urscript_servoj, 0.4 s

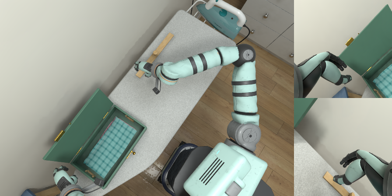R joints 121 81 -92 111 -134 72 -132, 622 -232 987, 20 0 -98, 98 -2 20, 36, tips 12 15 105, 18 63 105, 3 64 105. L joints 106 77 -41 99 116 -117 83, 578 261 1141, 14 0 -99, -99 1 -14, 24, tips 13 -21 105, 18 -57 106, 4 -58 105. Torso joints 126. Base. Camera 391 49 1921, 15 -20 -97, -83 -56 -1
servoj([2.1179, 1.4200, -1.5988, 1.9422, -2.3311, 1.2499, -2.2986]) # right
rq_move(142) # right
set_thumb([0.012, 0.015, 0.105]) # right
set_index([0.018, 0.063, 0.105]) # right
set_middle([0.003, 0.064, 0.105]) # right
servoj([1.8529, 1.3441, -0.7069, 1.7277, 2.0305, -2.0502, 1.4534]) # left
rq_move(180) # left
set_thumb([0.013, -0.021, 0.105]) # left
set_index([0.018, -0.057, 0.106]) # left
set_middle([0.004, -0.058, 0.105]) # left
set_torso([0.126])
set_base([0.000, 0.000, 0.0000])

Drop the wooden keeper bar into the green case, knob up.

servoj([2.0224, 1.5684, -1.5905, 1.8289, -2.2005, 1.0686, -2.4953]) # right
set_thumb([0.013, 0.015, 0.105]) # right
set_middle([0.003, 0.063, 0.105]) # right
servoj([1.8522, 1.3436, -0.7072, 1.7282, 2.0285, -2.0500, 1.4538]) # left
rq_move(178) # left
set_middle([0.004, -0.057, 0.105]) # left
